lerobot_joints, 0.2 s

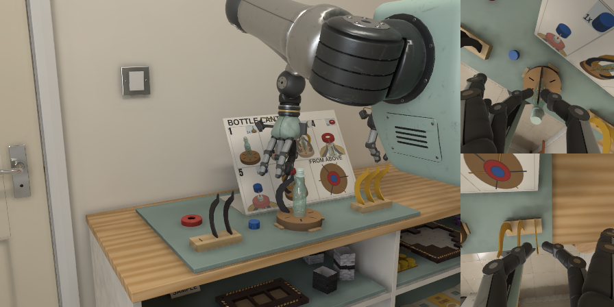R joints 122 45 -131 108 -70 15 -123, 508 -305 166, -2 -4 -100, 0 -100 4, 15, tips 0 -18 145, 23 101 131, 0 15 147, -23 101 131. L joints 110 1 -120 80 -72 27 -75, 547 17 156, -6 11 -99, 47 -87 -12, 11, tips 0 14 144, 23 -86 141, 0 -14 146, -23 -85 141. Torso joints 786. Base. Camera -399 685 458, 86 -46 -22, -47 -88 -1
{"right_j1.pos": 122.0, "right_j2.pos": 45.2, "right_j3.pos": -131.0, "right_j4.pos": 107.7, "right_j5.pos": -69.9, "right_j6.pos": 15.3, "right_j7.pos": -122.8, "right_grip.pos": 12, "right_thumb_x.pos": 0.0, "right_thumb_y.pos": -17.7, "right_thumb_z.pos": 144.7, "right_index_x.pos": 23.0, "right_index_y.pos": 100.9, "right_index_z.pos": 130.7, "right_middle_x.pos": 0.0, "right_middle_y.pos": 15.3, "right_middle_z.pos": 146.7, "right_ring_x.pos": -23.0, "right_ring_y.pos": 100.9, "right_ring_z.pos": 130.7, "left_j1.pos": 110.4, "left_j2.pos": 0.7, "left_j3.pos": -119.7, "left_j4.pos": 80.0, "left_j5.pos": -71.6, "left_j6.pos": 26.9, "left_j7.pos": -75.2, "left_grip.pos": 8, "left_thumb_x.pos": 0.0, "left_thumb_y.pos": 14.4, "left_thumb_z.pos": 144.4, "left_index_x.pos": 23.0, "left_index_y.pos": -86.2, "left_index_z.pos": 141.0, "left_middle_x.pos": 0.0, "left_middle_y.pos": -13.9, "left_middle_z.pos": 146.1, "left_ring_x.pos": -23.0, "left_ring_y.pos": -85.3, "left_ring_z.pos": 141.1, "t1.pos": 785.7, "forward.pos": 0.0, "left.pos": 0.0, "turn_left.pos": 0.0}

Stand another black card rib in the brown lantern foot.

{"right_j1.pos": 122.0, "right_j2.pos": 45.0, "right_j3.pos": -130.9, "right_j4.pos": 107.7, "right_j5.pos": -69.9, "right_j6.pos": 15.3, "right_j7.pos": -122.6, "right_grip.pos": 12, "right_thumb_x.pos": 0.0, "right_thumb_y.pos": -17.6, "right_thumb_z.pos": 144.8, "right_index_x.pos": 23.0, "right_index_y.pos": 102.9, "right_index_z.pos": 128.9, "right_middle_x.pos": 0.0, "right_middle_y.pos": 15.1, "right_middle_z.pos": 146.3, "right_ring_x.pos": -23.0, "right_ring_y.pos": 102.9, "right_ring_z.pos": 128.9, "left_j1.pos": 114.7, "left_j2.pos": 5.9, "left_j3.pos": -118.6, "left_j4.pos": 86.1, "left_j5.pos": -72.6, "left_j6.pos": 27.6, "left_j7.pos": -78.6, "left_grip.pos": 12, "left_thumb_x.pos": 0.0, "left_thumb_y.pos": 17.3, "left_thumb_z.pos": 144.2, "left_index_x.pos": 23.0, "left_index_y.pos": -99.2, "left_index_z.pos": 132.0, "left_middle_x.pos": 0.0, "left_middle_y.pos": -15.3, "left_middle_z.pos": 146.2, "left_ring_x.pos": -23.0, "left_ring_y.pos": -97.3, "left_ring_z.pos": 133.1, "t1.pos": 785.7, "forward.pos": 0.0, "left.pos": -0.2, "turn_left.pos": 0.0}
